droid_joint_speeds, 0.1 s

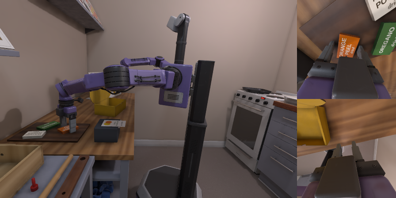R joints 120 43 62 95 -39 -98 58, 529 -207 171, 0 0 -100, 30 -95 0, 34. L joints 95 62 70 80 -59 -89 118, 549 419 25, 0 0 -100, 96 -27 0, 75. Torso joints 682. Base. Camera -33 971 377, 26 -94 -23, -96 -28 7

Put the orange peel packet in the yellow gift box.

[0.00, 0.00, 0.00, 0.00, 0.00, 0.00, 0.00, 0.64, 0.00, 0.00, 0.00, 0.00, 0.00, 0.00, 0.00, 0.50, 0.000, 0.000, 0.000, 0.00]
